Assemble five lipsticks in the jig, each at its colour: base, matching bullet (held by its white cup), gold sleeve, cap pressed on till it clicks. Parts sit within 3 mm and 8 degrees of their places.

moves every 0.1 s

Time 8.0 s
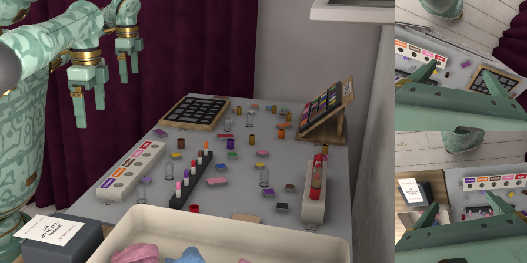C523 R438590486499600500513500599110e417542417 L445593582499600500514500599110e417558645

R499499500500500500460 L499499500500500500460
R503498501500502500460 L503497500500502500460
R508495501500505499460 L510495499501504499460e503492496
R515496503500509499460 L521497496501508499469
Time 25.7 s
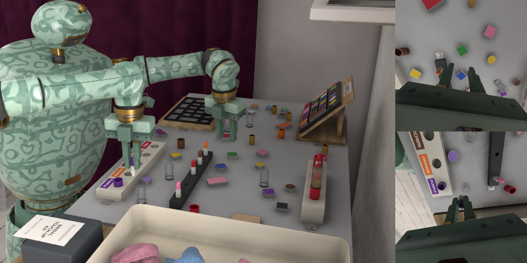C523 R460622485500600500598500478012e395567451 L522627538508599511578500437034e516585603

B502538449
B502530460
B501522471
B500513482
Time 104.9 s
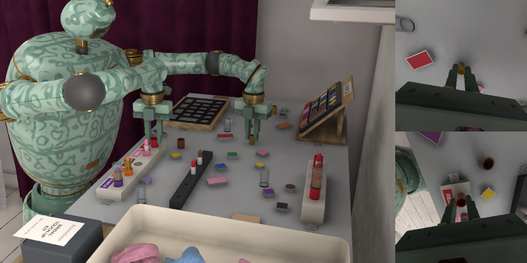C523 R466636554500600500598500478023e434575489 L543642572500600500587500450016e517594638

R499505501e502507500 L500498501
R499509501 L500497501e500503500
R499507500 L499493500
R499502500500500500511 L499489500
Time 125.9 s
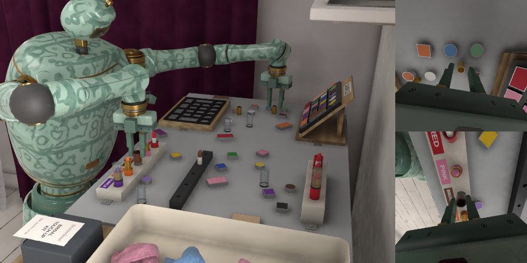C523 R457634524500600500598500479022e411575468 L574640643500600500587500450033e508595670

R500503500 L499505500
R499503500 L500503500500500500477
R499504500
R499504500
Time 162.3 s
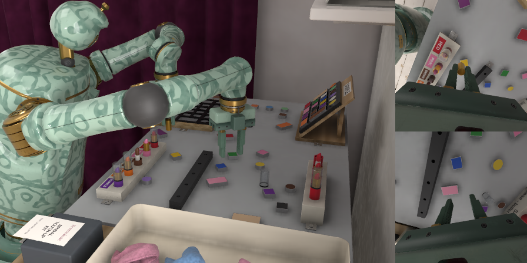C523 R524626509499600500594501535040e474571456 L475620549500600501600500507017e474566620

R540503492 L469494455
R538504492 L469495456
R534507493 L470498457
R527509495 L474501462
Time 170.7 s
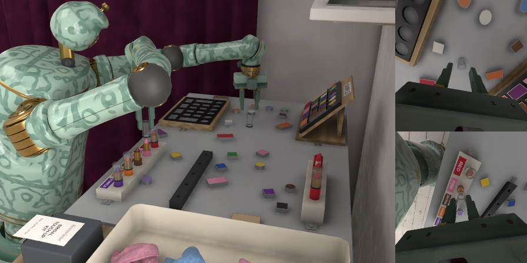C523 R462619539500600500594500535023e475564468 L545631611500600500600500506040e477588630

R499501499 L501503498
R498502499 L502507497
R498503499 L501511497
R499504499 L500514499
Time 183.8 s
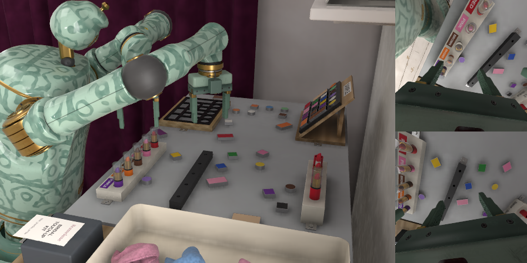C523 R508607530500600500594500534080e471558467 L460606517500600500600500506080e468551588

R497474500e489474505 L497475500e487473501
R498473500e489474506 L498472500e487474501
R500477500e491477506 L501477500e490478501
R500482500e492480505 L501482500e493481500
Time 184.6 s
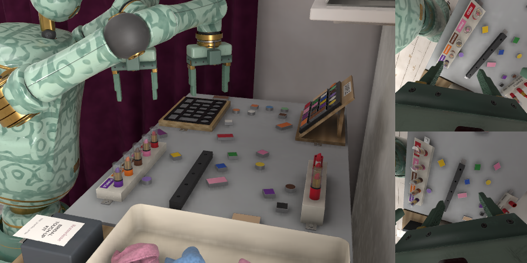C523 R507589530500600500594500535080e464539472 L459588517501600500600499507080e460532588

Le500498499
hold
hold
hold
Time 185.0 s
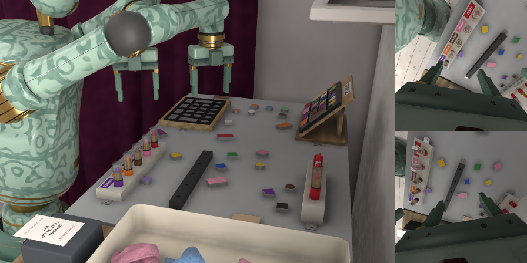C523 R508589530500600500594500535080e464538472 L460588516499600500600501507080e460532588

hold
hold
hold
hold
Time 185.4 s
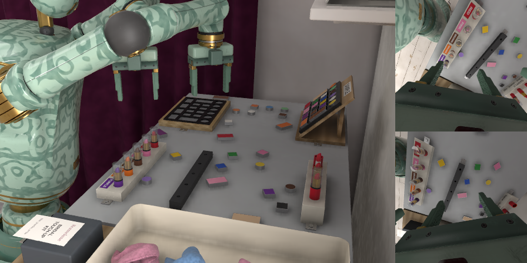C523 R508589530500600500594500535080e464538472 L460588516500600500600500507080e460532588

hold
hold
hold
hold
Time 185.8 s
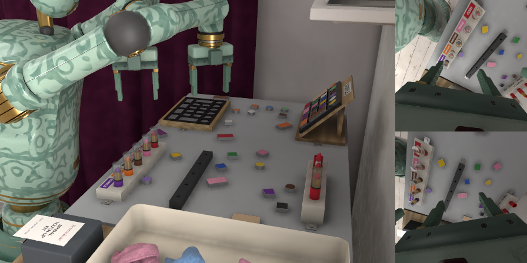C523 R508589530500600500594500535080e464538472 L460588516500600500600500507080e460532588

done
